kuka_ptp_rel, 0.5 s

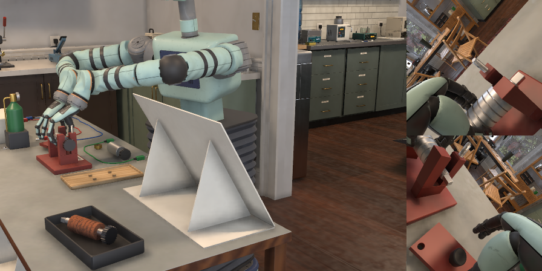R joints 60 69 -58 119 67 -85 97, 507 -220 59, 0 0 -100, 100 -4 0, 78, tips 12 -6 104, 18 85 106, 3 85 105. L joints 96 25 -83 78 76 -75 90, 584 -48 81, 1 2 -100, -97 25 0, 31, tips 12 -17 105, 18 -61 105, 3 -61 105. Torso joints 212. Base. Camera 1456 1317 496, -73 -64 -25, -66 75 0

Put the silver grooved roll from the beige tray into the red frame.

L: PTP_REL {A1 -2.04, A2 -0.98, A3 -0.71, A4 -1.15, A5 -2.70, A6 1.70, A7 -0.02}
L: GRIP(16.4)
